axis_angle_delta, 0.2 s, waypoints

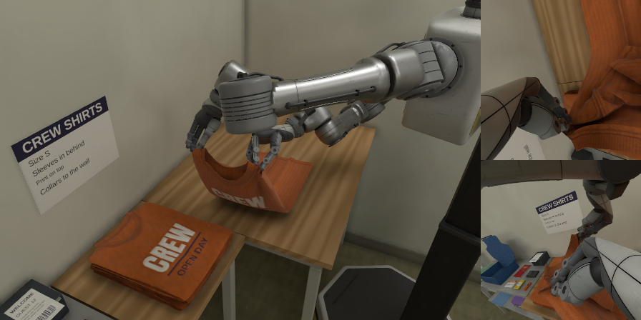R 357 438 289, -31 78 -54, 91 40 6, 0, tips 16 38 134, 25 50 134, 7 52 136, -12 51 131. L 538 497 289, -21 78 -59, -77 24 59, 0, tips 18 -46 134, 27 -55 136, 5 -53 135, -11 -51 132. Base. Camera -167 1043 854, 57 -59 -56, -72 -70 0

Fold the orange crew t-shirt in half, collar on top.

right position: 0.2 -0.6 0.2; gripper: 0.0; thumb: 0.6 4.4 -2.3; index: -0.7 -2.1 -1.2; middle: -0.3 -1.4 -0.8; ring: 0.0 0.1 0.0
left position: 0.1 -0.6 0.2; thumb: 0.6 -4.2 -2.5; index: -0.9 2.6 -1.4; middle: 0.0 1.3 -0.7; ring: 0.0 0.0 0.0
base: 0.0 0.0 0.0
